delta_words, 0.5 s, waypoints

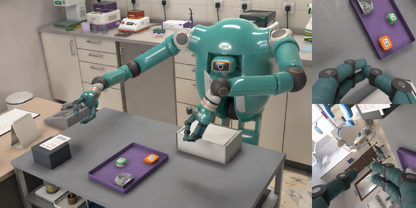R -364 673 1399, -24 25 -94, 61 79 5, 22, tips 0 -20 146, 12 19 147, -12 19 147. L 74 704 1228, -52 85 3, -36 -25 90, 0, tips 0 5 144, 12 -4 146, -12 -3 146. Base. Camera 853, -3 41 91, 100 7 0

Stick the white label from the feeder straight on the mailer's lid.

R left 68 down 74 away 74 tipaway 26 cw 2 tipleft 22 close 1t500500500i500500500m500500500 L down 2 tipaway 0t500498499i500501500m500501499
